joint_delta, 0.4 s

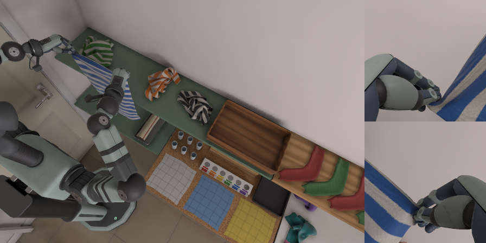R joints 156 47 79 107 56 -5 -30, 482 -114 737, 50 34 -80, 78 23 58, 0, tips 13 42 104, 19 47 107, 2 38 104, -11 38 102. L joints 160 49 76 109 59 -5 -29, 477 143 731, 51 -29 -81, -80 18 -57, 0, tips 16 -37 105, 18 -43 106, 3 -38 105, -10 -38 102. Torso joints 837. Base. Camera 154 -558 1431, 39 18 -91, 53 -85 6

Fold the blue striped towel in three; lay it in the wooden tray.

R499504500500501501501500t504529483i497476489m502493495r500500500 L500502499498501497494500t501468482i498520491m502509494r500500500 B500500500
